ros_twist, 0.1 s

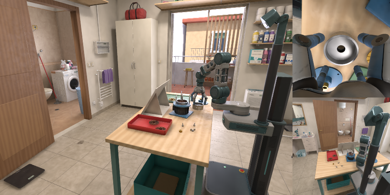R 394 -159 71, 0 0 -100, 89 -46 0, 116, tips 0 -68 158, 67 0 157, 0 68 158, -68 0 157. Base. Camera 291 1435 585, 36 -88 -29, -93 -38 -1

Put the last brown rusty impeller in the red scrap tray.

twist: {linear: {x: 0.027, y: 0.040, z: 0.249}, angular: {x: 0.00, y: 0.00, z: 0.00}}
gripper: {position: 0.116}
thumb: {thumb_x: 0.000, thumb_y: 0.000, thumb_z: 0.000}
index: {index_x: 0.000, index_y: 0.000, index_z: 0.000}
middle: {middle_x: 0.000, middle_y: 0.000, middle_z: 0.000}
ring: {ring_x: 0.000, ring_y: 0.000, ring_z: 0.000}
cmd_vel: {linear: {x: 0.000, y: 0.000}, angular: {z: 0.00}}
